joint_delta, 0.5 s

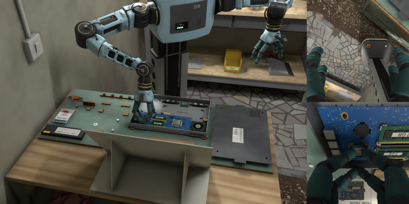R joints 71 84 -96 128 47 -69 0, 422 -358 54, 33 -22 -92, 56 83 0, 7, tips 18 -10 132, 19 13 132, -19 5 130, -19 -5 130. L joints 96 70 -86 121 -84 97 -39, 415 269 219, 0 0 -100, 0 -100 0, 112, tips 19 66 131, 19 -66 131, -19 -66 131, -19 66 131. Torso joints 737. Base. Camera 1407 -666 925, -75 27 -60, 36 93 -3

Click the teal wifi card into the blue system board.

R501500502502500495501504t500496499i500500499m500508501r500492501 L500501500501500500501500 B500500500
